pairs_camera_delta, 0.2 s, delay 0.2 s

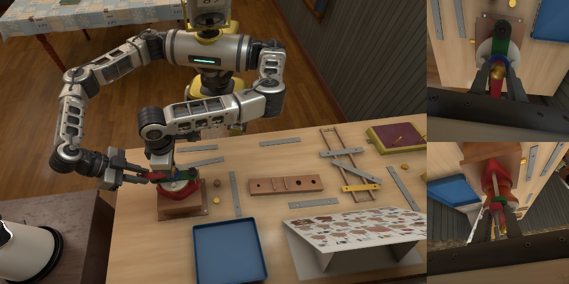R -208 103 687, 73 31 61, -14 -81 57, 22. L -127 79 676, 4 57 82, 1 82 -58, 31. Base. Camera 827, -4 -57 -82

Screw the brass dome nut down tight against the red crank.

R: position x=+0 y=+0 z=+0 | L: position x=+0 y=+0 z=+0 rotation rx=+0.3 ry=+3.3 rz=+4.8 grip=-30 | base forward=+0 left=+0 turn_left=+0.0
